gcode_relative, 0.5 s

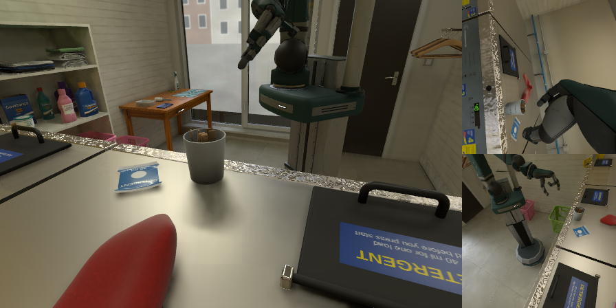R 412 356 1452, 62 11 -78, 21 93 30, 34, tips 15 13 124, 15 80 125, 6 44 74. Camera 637 801 1489, -35 -84 -42, -92 40 -2

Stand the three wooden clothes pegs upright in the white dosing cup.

M2
